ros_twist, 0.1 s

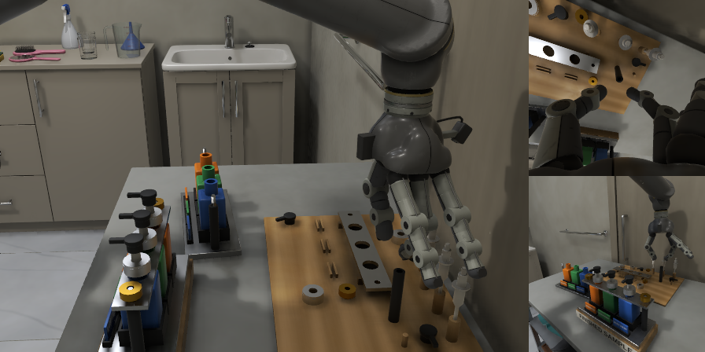R 781 132 148, 2 -6 -100, 53 -85 6, 33, tips 0 -30 176, 30 125 157, 0 27 178, -30 124 157. Camera 748 -539 537, -20 89 -42, 98 22 0

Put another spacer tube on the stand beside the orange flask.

twist: {linear: {x: 0.023, y: -0.011, z: -0.064}, angular: {x: 0.00, y: 0.02, z: -0.07}}
gripper: {position: 0.034}
thumb: {thumb_x: 0.000, thumb_y: 0.000, thumb_z: 0.000}
index: {index_x: 0.000, index_y: 0.000, index_z: 0.000}
middle: {middle_x: 0.000, middle_y: 0.000, middle_z: 0.000}
ring: {ring_x: 0.000, ring_y: 0.000, ring_z: 0.000}
